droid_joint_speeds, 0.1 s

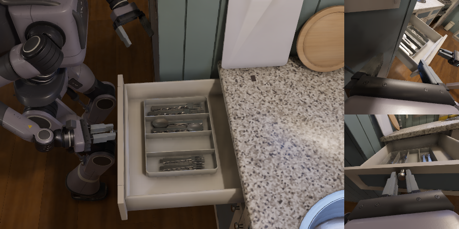R joints -65 -5 40 133 -59 44 -97, 214 -351 846, 95 22 -21, 22 -98 0, 27. L joints 45 33 -66 143 28 -68 -133, 324 -18 947, 46 -73 -51, -79 -60 14, 94. Torso joints 334. Camera 348 -1100 1935, 5 59 -80, 100 -8 1

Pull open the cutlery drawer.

[0.00, 0.00, 0.00, 0.00, 0.00, 0.00, 0.00, 0.57, 0.00, 0.00, 0.00, 0.00, 0.00, 0.00, 0.00, 0.00, 0.000]
